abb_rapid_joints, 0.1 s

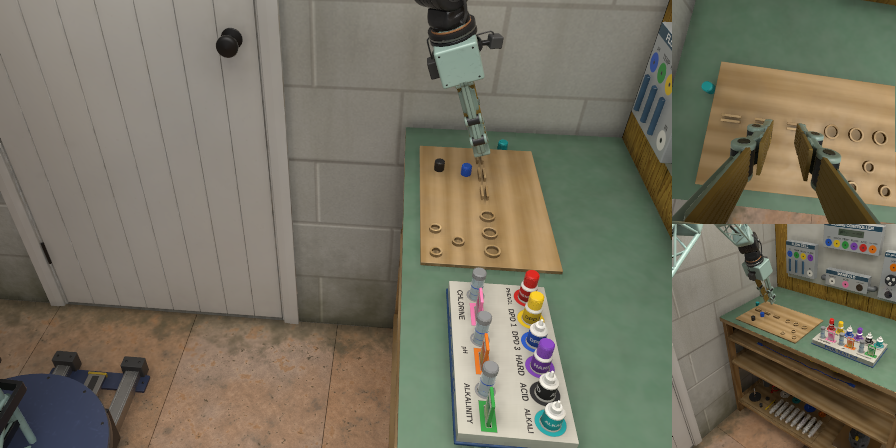R joints -27 66 58 -14 40 36, 1060 466 131, 34 0 -94, 1 -100 1, 35. Torso joints 221. Camera 887 -667 821, -9 76 -64, 99 11 0
MoveAbsJ [-27.0,65.9,57.8,-14.2,39.5,36.2], vmax, fine, tool0;
g_MoveTo 34.8;
Set_torso [221.1];

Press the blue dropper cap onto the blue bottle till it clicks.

MoveAbsJ [-29.1,68.1,55.7,-15.0,39.4,38.7], vmax, fine, tool0;
